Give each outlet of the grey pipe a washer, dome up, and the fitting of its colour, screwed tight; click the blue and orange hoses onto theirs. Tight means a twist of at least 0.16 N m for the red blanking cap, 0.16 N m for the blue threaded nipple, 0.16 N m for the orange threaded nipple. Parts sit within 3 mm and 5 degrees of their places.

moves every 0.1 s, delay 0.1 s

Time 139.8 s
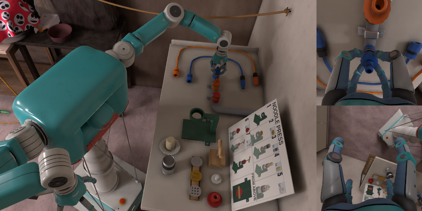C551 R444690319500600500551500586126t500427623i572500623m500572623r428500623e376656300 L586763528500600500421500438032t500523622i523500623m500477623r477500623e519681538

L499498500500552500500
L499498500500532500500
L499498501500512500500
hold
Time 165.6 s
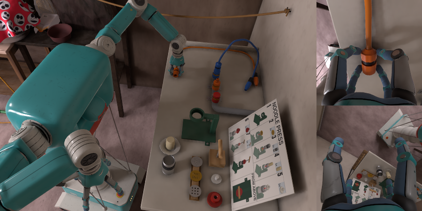C551 R457690332500600500531500595126t500427623i572500623m500572623r428500623e396656297 L530780544500600500580500560044t500528623i530500623m500471623r471500622e475685567

L500479500m500544466r543500468
L504470495504503499500t500467479i456500468m500544467r542500469
L512469488512509497500
L522473482520513495500e521504489
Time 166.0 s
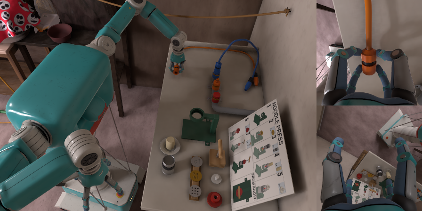C551 R457690332500600500531500595126t500427623i572500623m500572623r428500623e396656297 L531773543500600503581498558041t500527622i529500622m500472622r473500622e473683567

L529477477525516493500e530510484
L532478474526518490500e533515481
L531480475526518488500
L531480475526517486500
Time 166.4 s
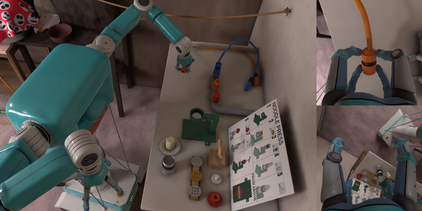C551 R457691332500600500531500595126t500427623i572500623m500572623r428500623e396656297 L543762534514593534591474533041t500527622i529500622m500472622r473500622e484686561

L531481475525517485500
L531480476523518483500
L531480477522518481500
L531481477521518480500
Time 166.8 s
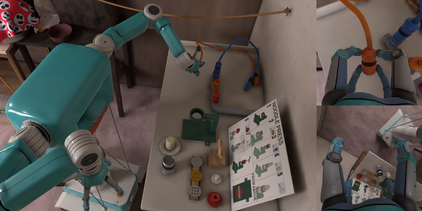C551 R457691332500600500531500595126t500427623i572500623m500572623r428500623e395656297 L558754524545569557586448495041t500527622i529500622m500472622r473500622e496693551

L531481476520518479500
L531481476518518477500
L531481477516518476500
L528483480514516478500
